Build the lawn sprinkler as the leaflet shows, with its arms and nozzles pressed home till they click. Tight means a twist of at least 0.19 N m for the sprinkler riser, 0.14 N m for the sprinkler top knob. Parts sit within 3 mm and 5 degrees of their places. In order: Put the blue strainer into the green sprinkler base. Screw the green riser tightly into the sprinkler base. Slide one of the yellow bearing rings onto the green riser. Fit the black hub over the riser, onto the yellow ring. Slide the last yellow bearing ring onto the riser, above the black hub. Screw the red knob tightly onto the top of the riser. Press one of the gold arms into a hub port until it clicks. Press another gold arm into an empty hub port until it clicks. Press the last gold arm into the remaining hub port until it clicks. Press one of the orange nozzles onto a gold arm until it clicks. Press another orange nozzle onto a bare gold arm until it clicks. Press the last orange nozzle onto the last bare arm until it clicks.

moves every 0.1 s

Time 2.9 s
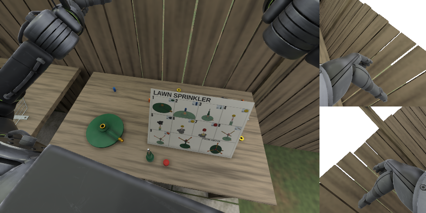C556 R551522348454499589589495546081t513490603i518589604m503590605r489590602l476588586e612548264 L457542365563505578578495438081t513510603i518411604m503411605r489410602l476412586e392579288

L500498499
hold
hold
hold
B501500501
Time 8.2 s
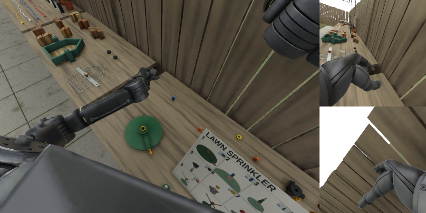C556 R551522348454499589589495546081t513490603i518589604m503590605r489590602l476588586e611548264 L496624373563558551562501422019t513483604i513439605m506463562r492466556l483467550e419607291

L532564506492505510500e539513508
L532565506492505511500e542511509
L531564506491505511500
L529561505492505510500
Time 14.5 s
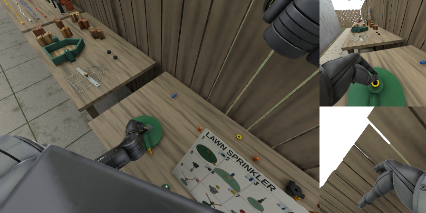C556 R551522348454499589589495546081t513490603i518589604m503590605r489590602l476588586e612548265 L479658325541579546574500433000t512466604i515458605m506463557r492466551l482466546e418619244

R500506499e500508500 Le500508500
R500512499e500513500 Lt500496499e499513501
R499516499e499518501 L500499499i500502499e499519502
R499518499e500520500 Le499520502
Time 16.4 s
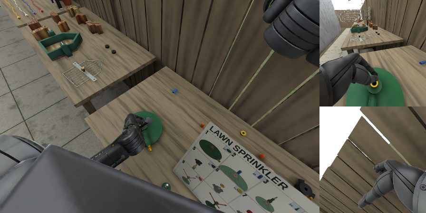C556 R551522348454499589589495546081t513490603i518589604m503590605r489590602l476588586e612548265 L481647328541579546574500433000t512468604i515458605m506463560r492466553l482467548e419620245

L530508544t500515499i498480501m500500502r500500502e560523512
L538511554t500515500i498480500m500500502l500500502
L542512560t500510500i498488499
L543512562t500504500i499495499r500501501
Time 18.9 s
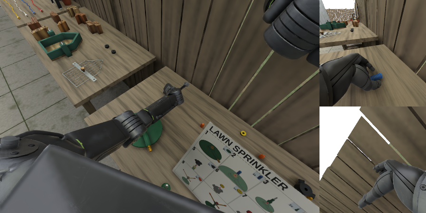C556 R551522348454499589589495546081t513490603i518589604m503590605r489590602l476588586e611548264 L522668388543578545572500430018t513482604i513439606m506463562r492467555l482467550e475608296

L501507501
hold
hold
Lt500498500i500504499
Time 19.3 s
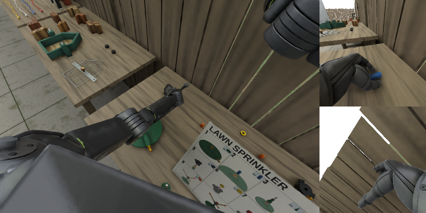C556 R551522348454499589589495546081t513490603i518589604m503590605r489590602l476588586e611548264 L522669388543578545572500430018t513482604i513440606m506463562r492467555l482467550e477606298

Lt500496500i500507499
hold
Lt499496500i500504500
Lt499496500i500503500
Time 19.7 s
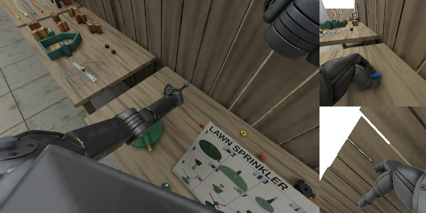C556 R551522348454499589589495546081t513490603i518589604m503590605r489590602l476588586e611548264 L522669388543578545572500430011t514479604i513446605m506463562r492467555l482467550e477606297

Lt499496500i500503500
Lt499496500i500504500
Lt499496500i500504500
Lt499495500i500504500
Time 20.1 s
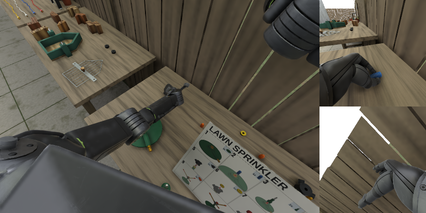C556 R551522348454499589589495546081t513490603i518589604m503590605r489590602l476588586e611548264 L522669388543578545572500430006t514475605i513450605m506463562r492467555l482467550e477606298

Lt499495500
Lt499496499i500503499
Lt499492497i501508497m500500498r500499498l500500498
L499500499t500488496i502511496m500500497r500500497l501500498
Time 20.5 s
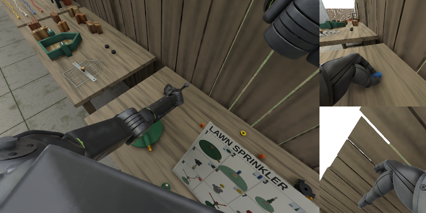C556 R551522348454499589589495546081t513490603i518589604m503590605r489590602l476588586e611548264 L522669388543578545572500430005t514474605i513451605m506463561r492466554l482467549e477606298

hold
Lm500500497r500500498l501499498
Lt500488496i502511496m500500497r500500498
Lr500500498l500500498
Lm500500497r500500498l500500498
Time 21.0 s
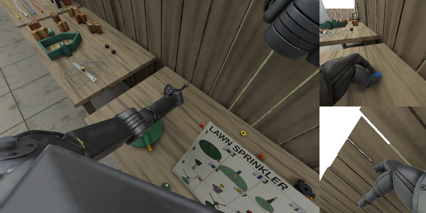C556 R551522348454499589589495546081t513490603i518589604m503590605r489590602l476588586e611548264 L522669388543578545572500430004t514474604i514451605m506463557r492466551l483466547e477606298

L499498499r500500498
L499491499
L497483498500502500500t499490498i501510497m500500498r499500498l500500498e484508499
L490477496500506500500t500494498i501506498r499499498
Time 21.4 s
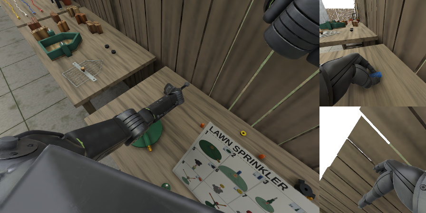C556 R551522348454499589589495546081t513490603i518589604m503590605r489590602l476588586e611548264 L522667388543578544572500430004t513473604i514451605m506463555r492466549l482466545e475607297

L480476492500512500500t500494499r499499499l500499499
L465476487500522500500t501493498i501507498r500498500
L451476483500532500500t501491498i501508498
L442481479501540500500t502490497i501509497m500499500r500499499e394495498
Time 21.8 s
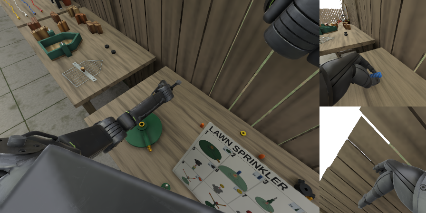C556 R551522348454499589588495546081t513490603i518589604m503590605r489590602l476588586e611548264 L512659385551579533555500416004t513474604i513451605m506463554r492465548l482466544e453615293

L440488477501544500500t502489497i502510496m500499499r500499499l500499499
L443500477500542500500t502488496i502512495
L448509478499538499500
L456513483499531499500i501511496r500500499
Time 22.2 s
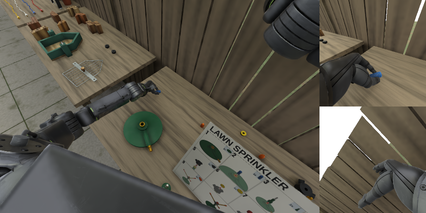C556 R551522348454499589588495546081t513490603i518589604m503590605r489590602l476588586e612548264 L495658376561579505507500400004t514474604i514451605m506462553r492464548l482465543e421604296

L464512489500522499500
L471510494500514500500
L475509496500510501500e494477514
L482510497500508501500e500498502
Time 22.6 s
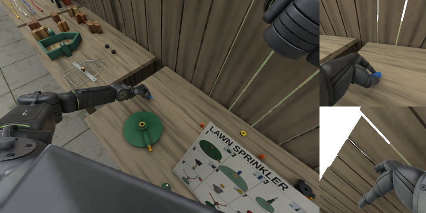C556 R551522348454499589589495546081t513490603i518589604m503590605r489590602l476588586e612548264 L484663372561579491485500401004t514473604i513451605m506462553r492464547l482465543e413590304

L490514497500507500500t501490498i502510497e506516493
L496516497t501494498i501506498e510521491
L498514498m500500501r500500501l500501501e510518493
L499510498t500494498m500501502r500500502e508511496
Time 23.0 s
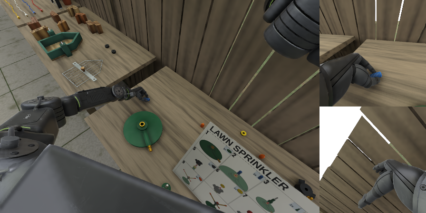C556 R551522348454499589589495546081t513490603i518589604m503590605r489590602l476588586e612547264 L481668371560579487479500402005t514474604i513451605m506462553r492464547l482465543e415595301

Lt500495499i500505499l500501502e505506498
Lm500501502r500501502
hold
Lt501492498i501506498
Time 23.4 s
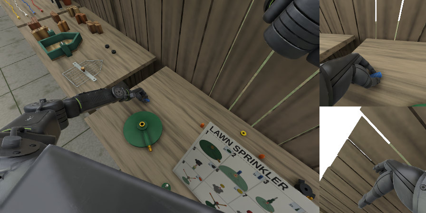C556 R551522348454499589589495546081t513490603i518589604m503590605r489590602l476588586e612548264 L481669372560579487479500402005t514474605i513451606m506463555r492465550l482466545e416596301

Lt501491497i501508497m500499499r500499499l501500499
L501500499t501489497i502509496
Lt501488497i502510496m500499498r500499498l500499498e504510494
Li502511496e506517488
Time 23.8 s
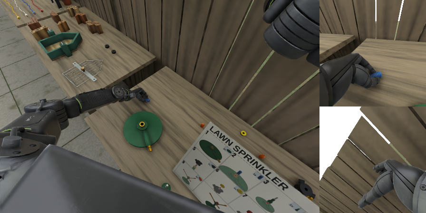C556 R551522348454499589589495546081t513490603i518589604m503590605r489590602l476588586e612548264 L481669371560579487479500402004t514474604i514451605m506462554r492464548l482466544e416597300

Lt500490497i501509497e507521484
Lt500489496i501511496m500500499e510522483
L500499499t500490497i501510497r499500499e513523482
Lt500494498i501506498e516524482
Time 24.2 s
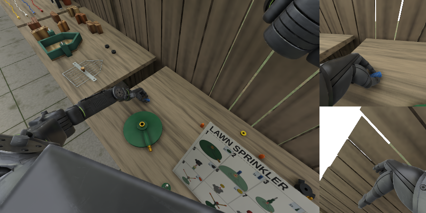C556 R551522348454499589589495546081t513490603i518589604m503590605r489590602l476588586e612548264 L481669371560579487479500402004t514473604i513451605m506462553r492464547l481465543e419604294

Lt501495499i501505498m500500501r500500501l501500501e519524482
L500500499501500500500e522524483
Lt500498500i500503500r500500501l500500501e520518487
Lt500499500i500500501m500500499r500500499l499500499
